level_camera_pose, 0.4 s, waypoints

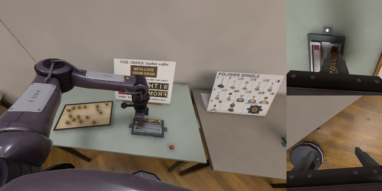R 659 568 -39, 0 100 1, 83 0 -56, 110. L -16 596 325, 0 100 0, 11 0 99, 16. Base. Head 11 49. Camera 654, 0 75 66, 100 0 0
R665642240500600501583500444110 L496649331500600500511500599016 B500500500 E500500

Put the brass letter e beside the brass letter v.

L496649331500600501511499599031 E499500
